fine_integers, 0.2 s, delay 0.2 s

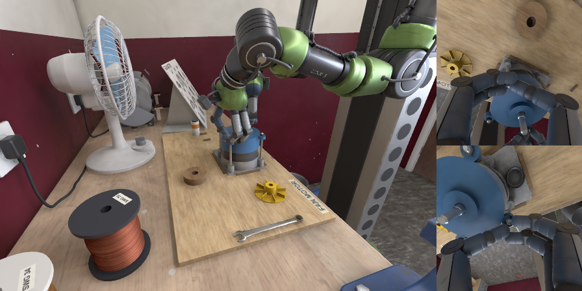R 454 46 108, 2 5 -100, -38 -92 -6, 0, tips 0 -8 128, 12 11 131, -12 0 127. L 558 131 108, 2 -5 -100, 32 -95 6, 0, tips 0 9 128, 12 1 128, -12 -11 131. Base. Camera 721 562 322, -27 -86 -44, -95 32 -3
45437,4581,10778,-30284,5922,-104,0,0,-786,12809,1151,1140,13115,-1152,31,12729,55801,13060,10793,30457,5010,104,0,0,911,12824,1151,110,12759,-1152,-1058,13095,0,0,0

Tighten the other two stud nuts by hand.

45452,4609,10749,-30280,5917,-91,627,0,-1182,12855,1151,1260,13067,-1152,985,12923,55830,13034,10748,30452,5001,104,588,0,1243,12915,1152,-1010,12952,-1151,-1156,13099,-6,-3,1
